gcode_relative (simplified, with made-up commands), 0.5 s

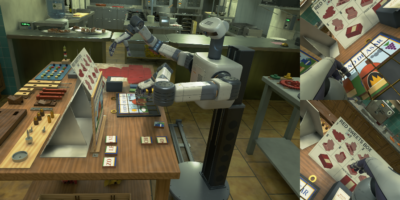R 535 -324 279, 0 0 -100, 100 0 0, 96, tips 15 -12 123, 21 106 124, 4 106 125, -13 107 122, -28 104 102. L 430 -94 68, 10 -2 -99, -98 18 -10, 32, tips 15 -14 124, 15 -78 125, 7 -45 63, -10 -43 56, -22 -41 51. Base. Camera 718 1161 667, -24 -87 -43, -97 23 6

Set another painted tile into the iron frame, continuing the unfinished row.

T2 G91 G1 X-12.4 Y-88.4 Z-18.2 A-0.2 B-3.2 C4.4 S17.5
T2 M100 (thumb) 0.0 1.0 0.0
T2 M100 (index) 0.0 -1.0 0.0
T2 M100 (middle) 0.0 -1.2 -1.6
